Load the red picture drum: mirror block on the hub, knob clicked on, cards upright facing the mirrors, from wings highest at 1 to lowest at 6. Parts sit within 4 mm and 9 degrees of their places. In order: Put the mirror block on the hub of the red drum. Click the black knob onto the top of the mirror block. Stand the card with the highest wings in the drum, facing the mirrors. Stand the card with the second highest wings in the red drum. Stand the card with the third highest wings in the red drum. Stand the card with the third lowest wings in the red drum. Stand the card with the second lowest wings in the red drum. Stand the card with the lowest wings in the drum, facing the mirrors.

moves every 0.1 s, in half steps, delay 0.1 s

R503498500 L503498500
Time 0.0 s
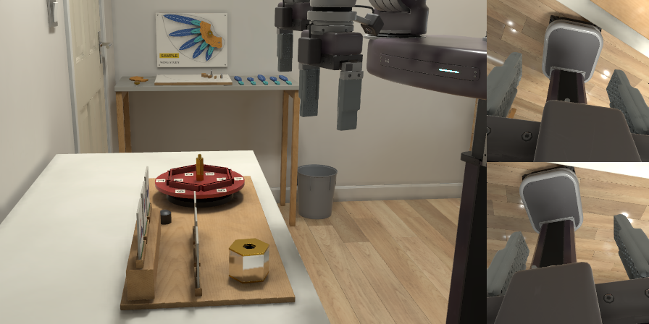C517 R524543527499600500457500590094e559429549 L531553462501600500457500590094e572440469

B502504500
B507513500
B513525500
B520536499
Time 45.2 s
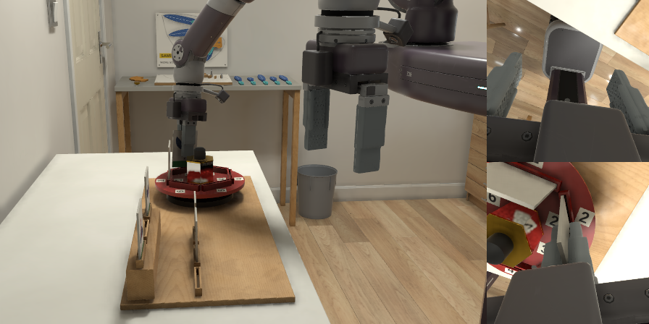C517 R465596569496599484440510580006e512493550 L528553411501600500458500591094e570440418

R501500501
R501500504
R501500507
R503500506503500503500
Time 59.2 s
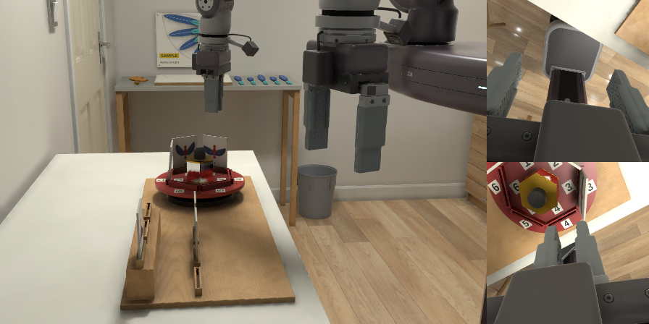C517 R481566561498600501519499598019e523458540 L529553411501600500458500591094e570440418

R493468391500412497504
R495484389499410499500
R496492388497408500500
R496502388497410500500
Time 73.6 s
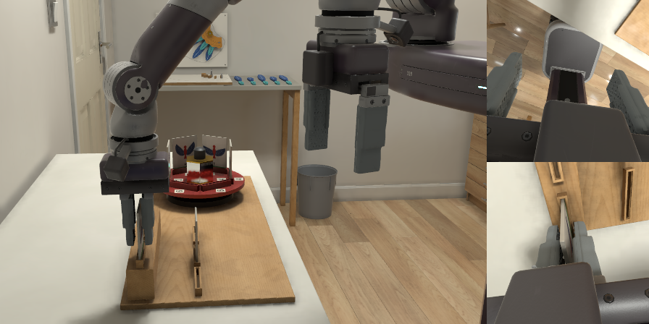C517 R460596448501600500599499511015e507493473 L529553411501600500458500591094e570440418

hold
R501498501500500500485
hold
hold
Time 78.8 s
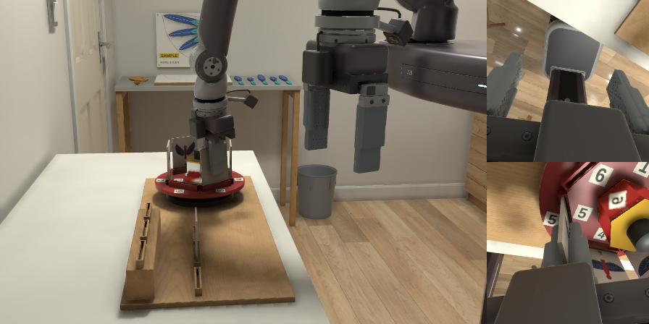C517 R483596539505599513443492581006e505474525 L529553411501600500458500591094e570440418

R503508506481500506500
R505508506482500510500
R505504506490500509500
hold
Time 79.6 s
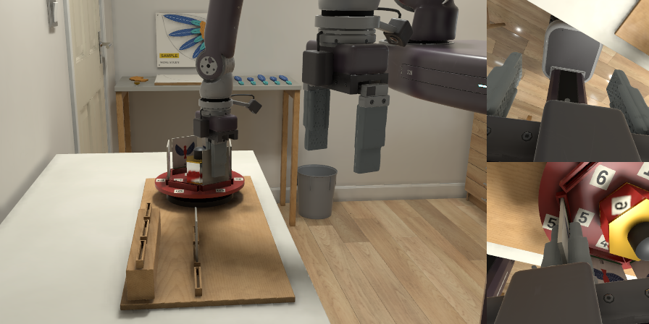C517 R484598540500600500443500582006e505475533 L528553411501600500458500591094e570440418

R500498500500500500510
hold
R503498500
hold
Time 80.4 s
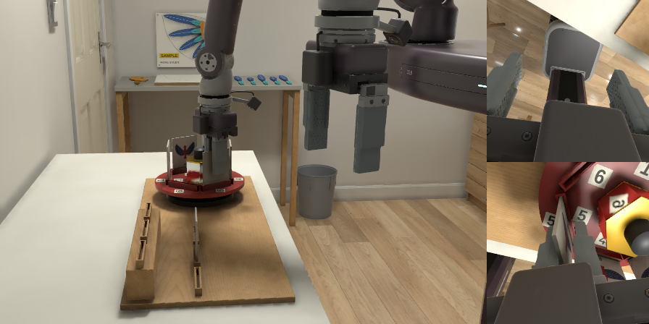C517 R483596540500600500443500582016e506473533 L528553411501600500458500591094e570440418

R503400497500502500500
R502382482500514500500
R499378463500530500503
R497400430499558499500
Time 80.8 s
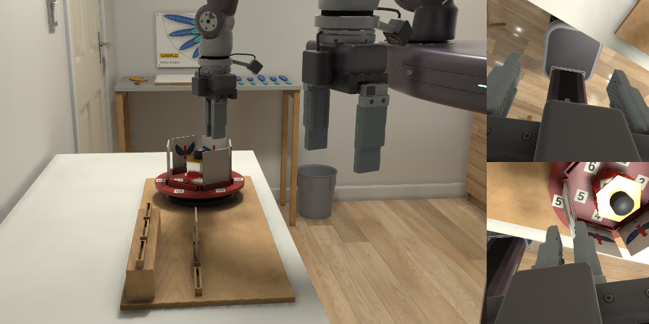C517 R483574538499600500449499586017e513457530 L529553411501600500458500591094e570440418

R495430405500584497500
R494458392500594497500
R493478388499596499505
R495492386499598499500
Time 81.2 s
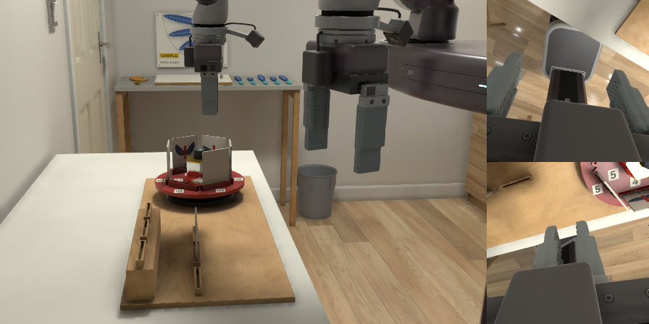C517 R482560517499600501509499600024e520445516 L528553411501600500458500591094e570440418

R495502389499598499500
R496514388499598501500
R495528389499596501505
R494552392499594499500
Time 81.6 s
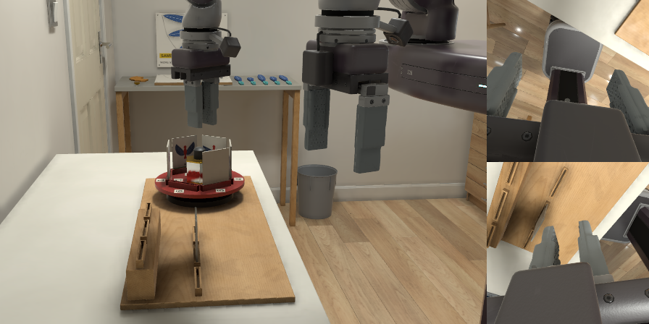C517 R480562493500600501574500568029e519446501 L529553411501600500458500591094e570440418

R497576401500586500500
R498596423499566501500
R500602452497542503500
R501582477499522501500
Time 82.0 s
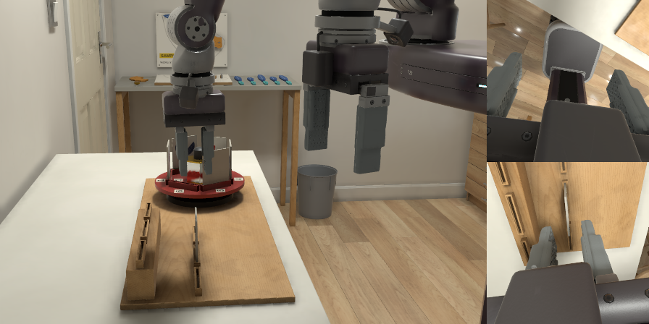C517 R479580474501600501598499518029e513460487 L528553411501600500458500591094e570440418

R503552492499508501500
R503526497
hold
hold
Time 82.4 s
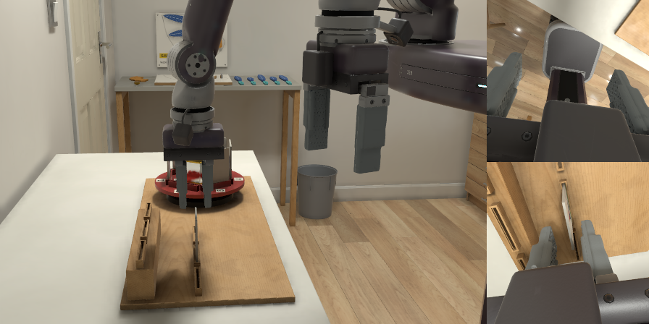C517 R479590472500600500599500512029e509471483 L529553411501600500458500591094e570440418

hold
R503516497500500500495
R503538497
R504560499
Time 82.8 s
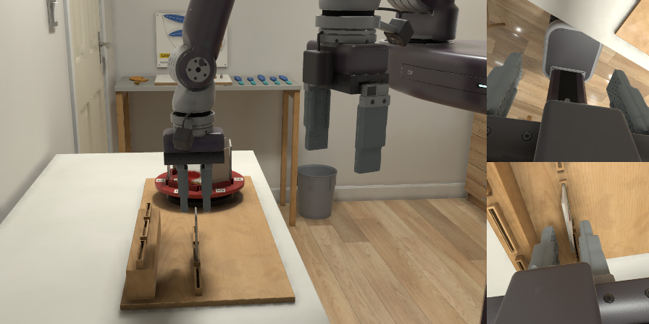C517 R479593472500600500599500512024e508472483 L529553411501600500458500591094e570440418

R503570500
R501558499
R503540500499500501491
R503520500
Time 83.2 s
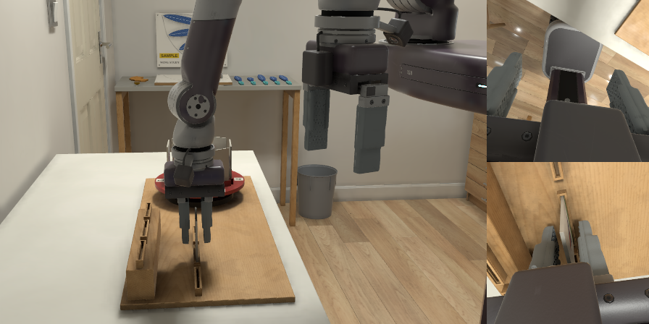C517 R479607471501600500599499512016e505484482 L528553411501600500458500591094e570440418

R501506501
hold
hold
R501498499501500501485
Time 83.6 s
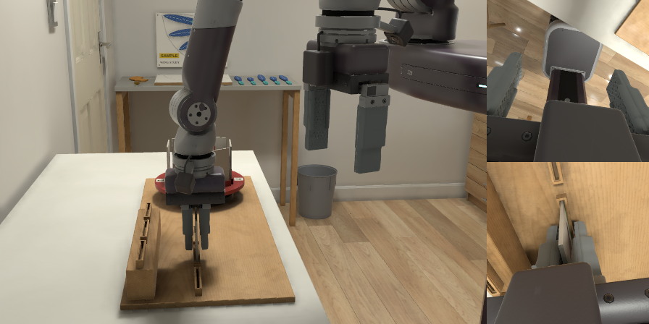C517 R479609472500600500599500512015e505487482 L529553411501600500458500591094e570440418

hold
R503498500500500500500
hold
hold
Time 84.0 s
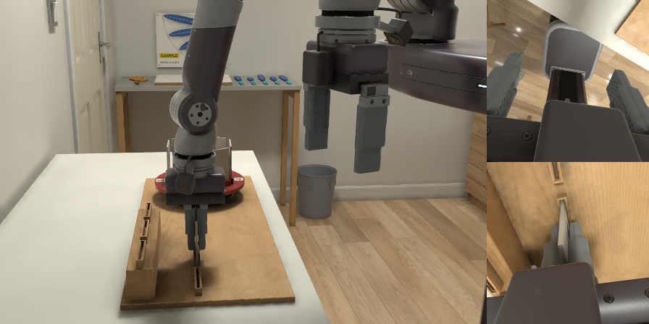C517 R479609471500600500599500512006e505487481 L529553411501600500458500591094e570440418

hold
hold
R503482500
R501462501
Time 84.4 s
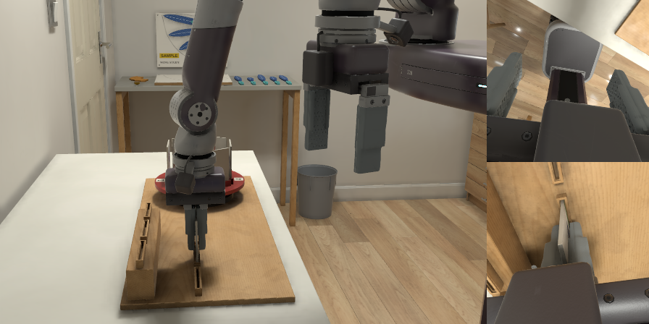C517 R479608472500600500599500512006e505487481 L529553411501600500458500591094e570440418

R499434511500494500500
R496412528500488497500
R491410559500474494500
R487418590502460493500
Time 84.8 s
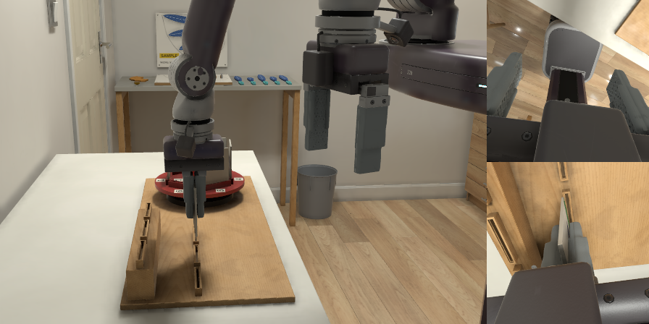C517 R478593476500600500598500519006e507475485 L529553411501600500458500591094e570440418

R481442611502452490500
R478460622501446489500
R476478626499444490500
R476488632499442490500
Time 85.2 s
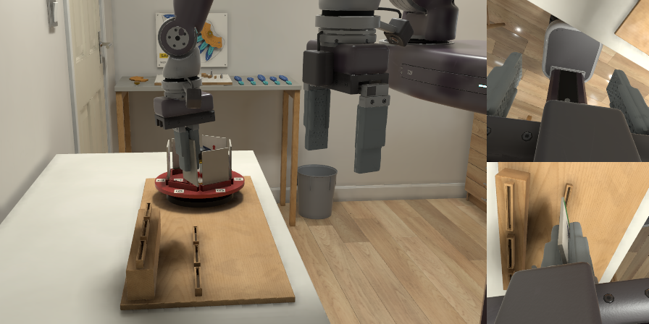C517 R473581501507600501584494554006e506465501 L529553411501600500458500591094e570440418

R477498631498442491500
R479508626498444491500
R480526612499450493500
R487542590499460493500
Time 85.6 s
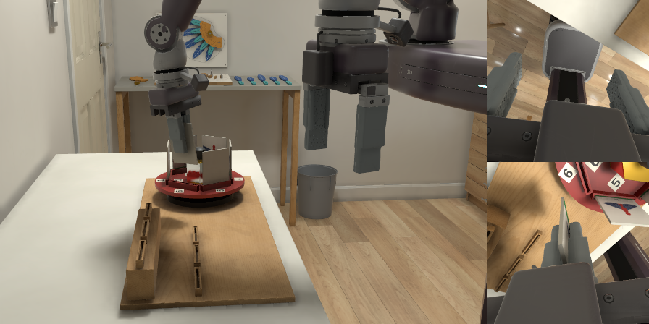C517 R468582529513599503554490584006e504470519 L529553411501600500458500591094e570440418

R493546552500478497500
R499540517500492500500
R503522500
hold
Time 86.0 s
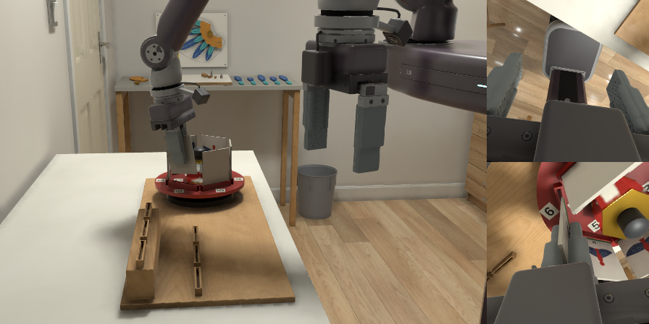C517 R466591538516599504541490590006e501481526 L528553411501600500458500591094e570440418

hold
R503498500
R503500500
R501508499
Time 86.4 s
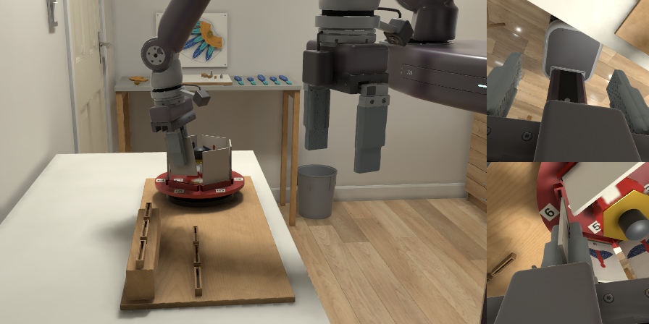C517 R466592538516599504541490590006e501482526 L529553411501600500458500591094e570440418

R502514496501500501500
R502512496
R501506499
R504502502
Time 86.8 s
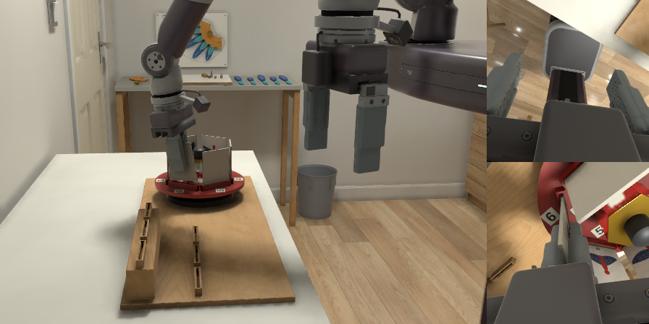C517 R466595538515599504541489590006e500484526 L528553411501600500458500591094e570440418

R504500504
R501500501
R500502497
R497502494
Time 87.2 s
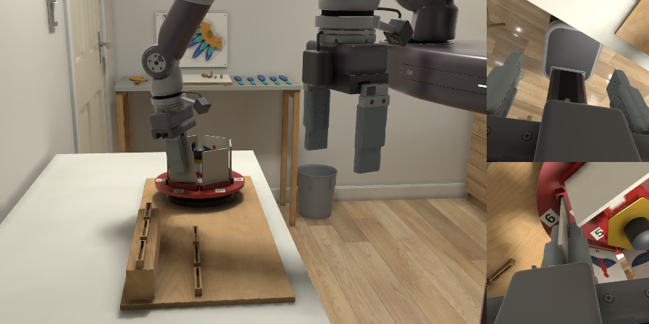C517 R466595538515599504541490590006e500484527 L529553411501600500458500591094e570440418

R496502493
R497502497
R499500501497500503500
R503504503492500510500
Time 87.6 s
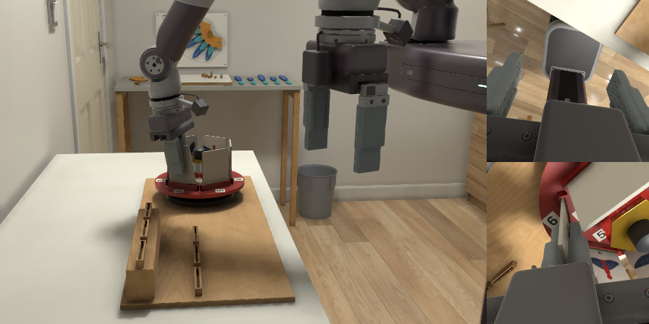C517 R465596538515599505542489590006e500486526 L528553411501600500458500591094e570440418

R504506504491500514500
R507508502496500517500
R508510500502500520500
R508504500502500514500
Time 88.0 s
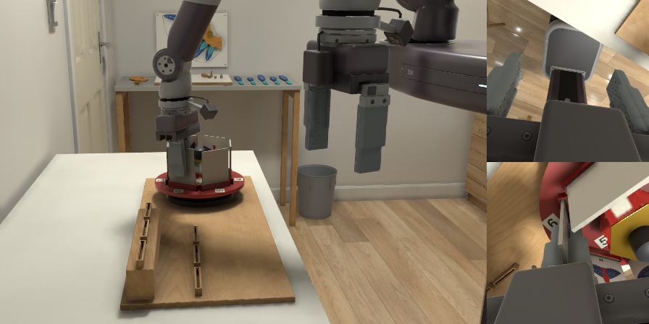C517 R466598538504600500542498591006e501484529 L529553411501600500458500591094e570440418

hold
hold
hold
hold
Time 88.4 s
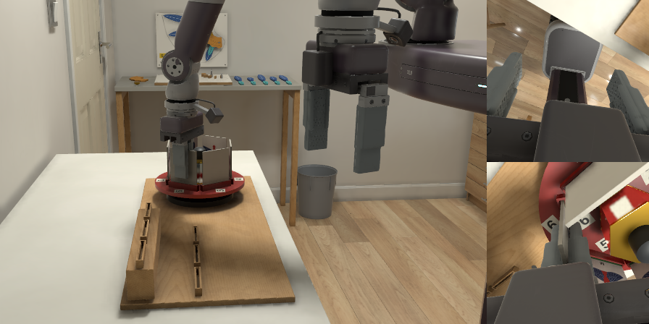C517 R467599538500600500542500591006e502482529 L528553411501600500458500591094e570440418

hold
hold
hold
hold
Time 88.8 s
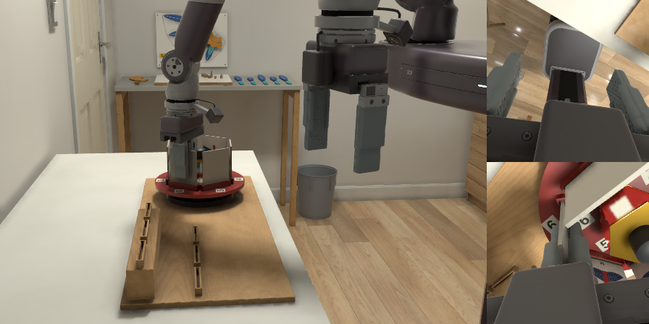C517 R467599538500600500542500591006e502482529 L528553411501600500458500591094e570440418

hold
hold
R503496500500500500510
hold
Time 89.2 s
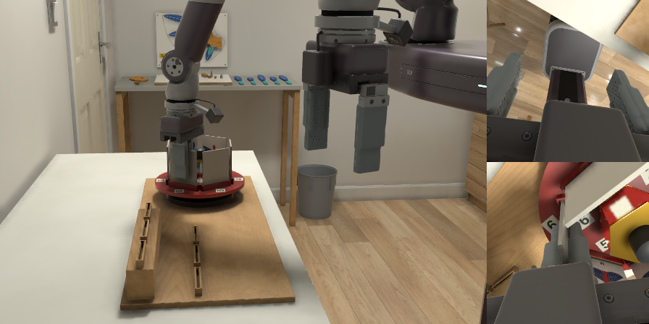C517 R467599538500600500542500591007e502482529 L528553411501600500458500591094e570440418

hold
hold
R501492499
R501480499
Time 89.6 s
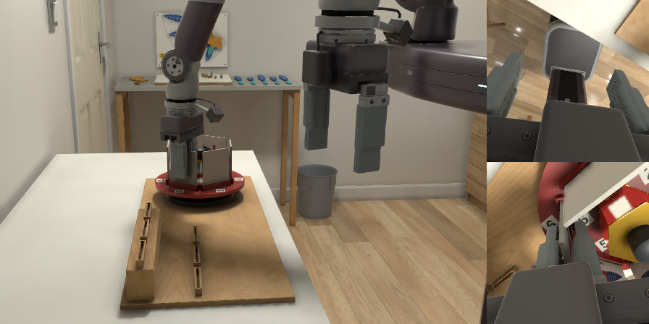C517 R467598539500600500543500591016e502482529 L528553411501600500458500591094e570440418

R501460499
R504436499
R508414500500500500505
R515396502
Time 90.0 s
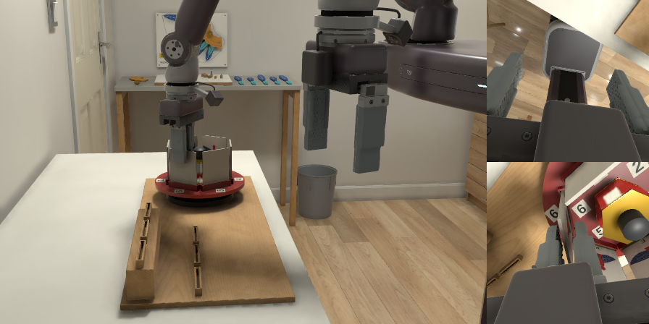C517 R467588539499600500542500591018e504474529 L528553411501600500458500591094e570440418

R533392510500500500519
R560404519
R585426529500500497525
R602448535
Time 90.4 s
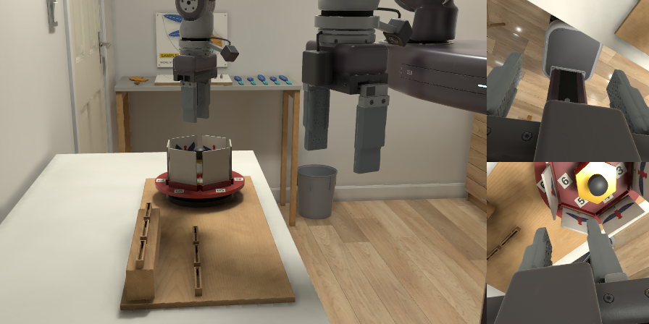C517 R476566542498600501542500591055e514455529 L528553411501600500458500591094e570440418

R606468537499500499521
R599484532
R584492527500500497508
R559496517
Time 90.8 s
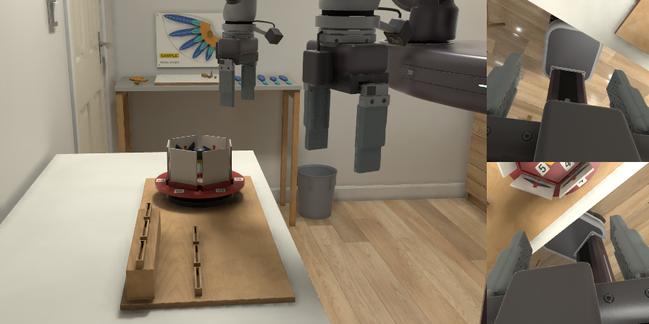C517 R497561549499600500542501591094e528443533 L529553411501600500458500591094e570440418

R535498509
R517498504
hold
hold
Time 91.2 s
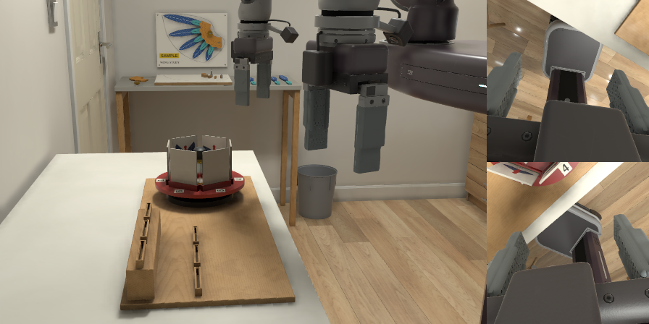C517 R503560551500600500542500591094e532441535 L528553411501600500458500591094e570440418

hold
hold
hold
hold
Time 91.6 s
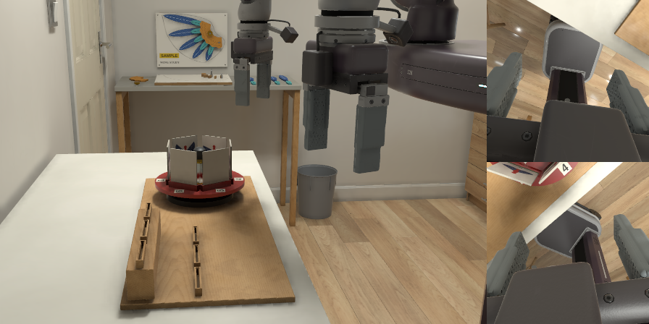C517 R503560552500600500542500591094e532441535 L528553411501600500458500591094e570440418

hold
hold
hold
hold
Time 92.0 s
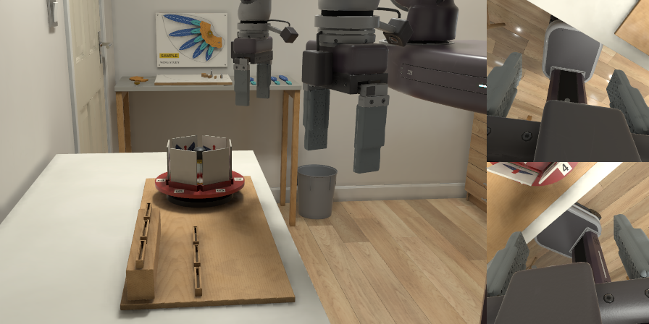C517 R503560552500600500542500591094e532442535 L528553411501600500458500591094e570440418

done
